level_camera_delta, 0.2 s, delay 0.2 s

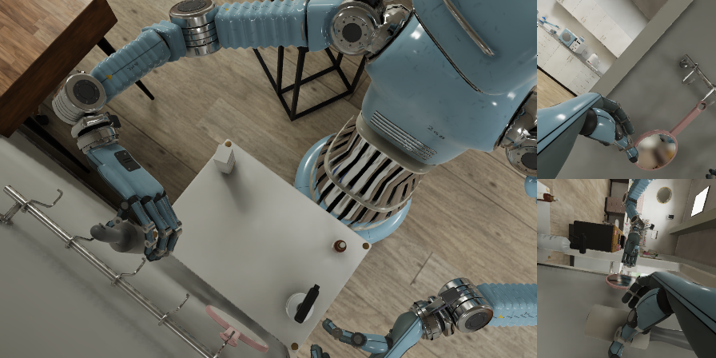R -227 789 84, -36 52 -78, 88 -8 -47, 83, tips 16 41 127, 25 140 127, 6 140 127, -11 139 122, -28 139 107. L 96 804 -87, -88 13 46, 47 3 88, 28, tips 16 -67 127, 25 -111 127, 7 -111 127, -11 -112 122, -27 -115 106. Camera 1994, 0 97 23, 100 0 0

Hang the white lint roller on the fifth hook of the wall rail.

R536500548508500494505t500496499i500501500m500501500r500503500l500505500 L500500500t500500500i500500500m500499500r500501500l500500500
